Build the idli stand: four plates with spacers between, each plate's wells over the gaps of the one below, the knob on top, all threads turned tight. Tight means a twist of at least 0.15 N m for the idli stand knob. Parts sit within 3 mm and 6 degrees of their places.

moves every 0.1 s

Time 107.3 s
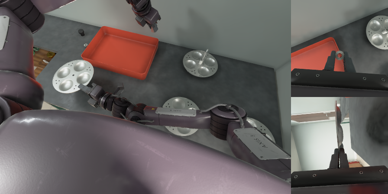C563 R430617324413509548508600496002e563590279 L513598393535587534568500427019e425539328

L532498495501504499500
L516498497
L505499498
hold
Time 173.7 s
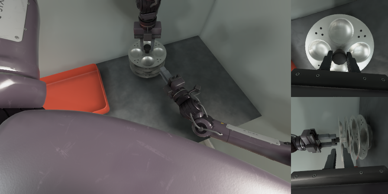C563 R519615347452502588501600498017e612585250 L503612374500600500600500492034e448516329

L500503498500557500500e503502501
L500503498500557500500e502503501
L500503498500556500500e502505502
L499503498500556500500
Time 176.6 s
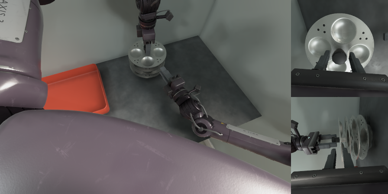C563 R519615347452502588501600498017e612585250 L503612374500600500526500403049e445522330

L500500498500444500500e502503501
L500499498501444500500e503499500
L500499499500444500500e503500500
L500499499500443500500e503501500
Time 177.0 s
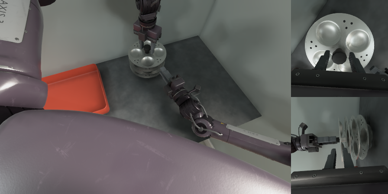C563 R519615347452502588501600498017e612585250 L503612373500600500590500456049e445522330

L499500499500443500500e504499500
L500499499500444500500
L500499499500444500500e503500500
L499500498500444500500
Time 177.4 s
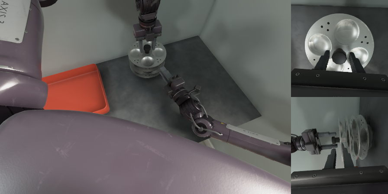C563 R519615347452502588501600498017e612585250 L503612373500600500591500541049e445521330

L500498499500444500500e503500500
L499500499500443500500e504502501
L500499499500444500500e504502501
L499500498500443500500e504499500
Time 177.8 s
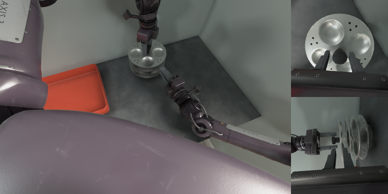C563 R519615347452502588501600498017e612585250 L502612373500600500529500596049e445522330

L500499499500444500500
L500499499500444500500e505502501
L499500499500443500500e504500500
L500499498500444500500e503500500
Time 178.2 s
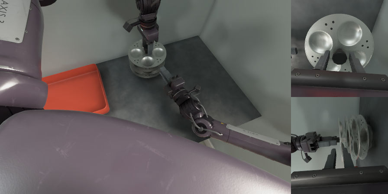C563 R519615347452502588501600498017e612585250 L503612373500600500446500584049e445522330

L500499498500444500500e503500500
L500499499500445500500e503500500
L499499499500454500500
L499500499500466500460
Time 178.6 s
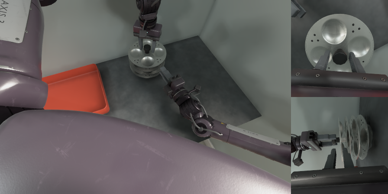C563 R519615347452502588501600498017e612585250 L503612373500600500402500520049e445522330

L499500499500481499460
L499499499500494499460
L500499499500500500500
hold
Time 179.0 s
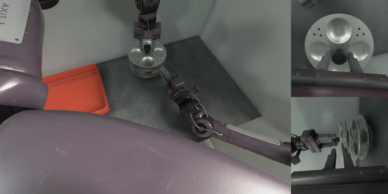C563 R519615347452502588501600498017e612585250 L503612373500600500400500504035e445523331

L500499498500500500464
L500500498500502500500
L500500498500513500500
L500501498500527500500e506494499
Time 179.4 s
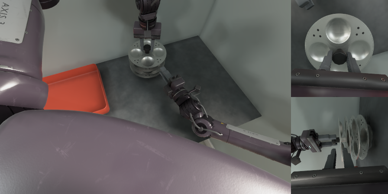C563 R519615347452502588501600498017e612585250 L503612373500600500401500512034e445523330

L500502498500541500500
L500502498500552500500
L500503498500556500500e508490497
L500504498500557500500
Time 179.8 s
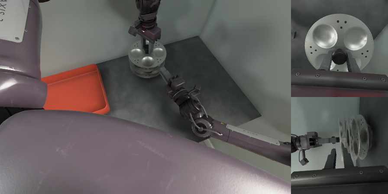C563 R519615347452502588501600498017e612585250 L503612374500600500433500575034e447518329

L500504498500557500500
L500504498500557500500e505500500
L500504498500557500500e503505502
L500504498501557500500e502507503
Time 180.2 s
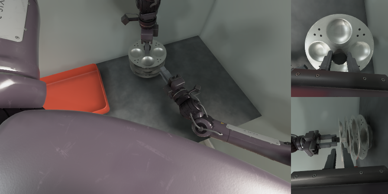C563 R519615347452502588501600498017e612585250 L503612374500600500513500599034e448516329

L500504498501557500500e503502501
L500504498500557500500e503503501
L500504498500557500500e502503501
L500503498500557500500e502503501
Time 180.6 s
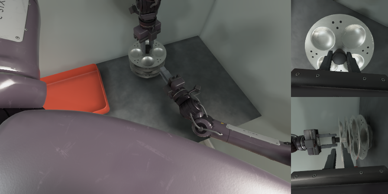C563 R519615347452502588501600498017e612585250 L503612374500600500584500554034e448516329

L500503498500557500500e502504501
L500503498500557500500e501506502
L500503498500557500500
L500503498500557500500e504502501
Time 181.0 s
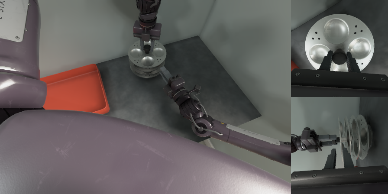C563 R519615347452502588501600498017e612585250 L503612374500600500596500471034e448516329

L500503498500557500500e501506502
L500503498500557500500
L499503498500557500500e503502501
L499503498500557500500e502505502
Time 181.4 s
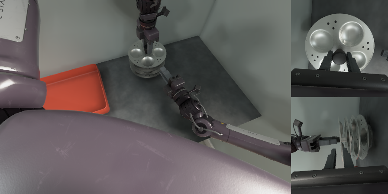C563 R519615347452502588501600498017e612585250 L503612374500600500540500408034e448516329

L499503498500557500500e503503501
L499503498500557500500e503503501
L499503498500557500500
L499503498500555500500
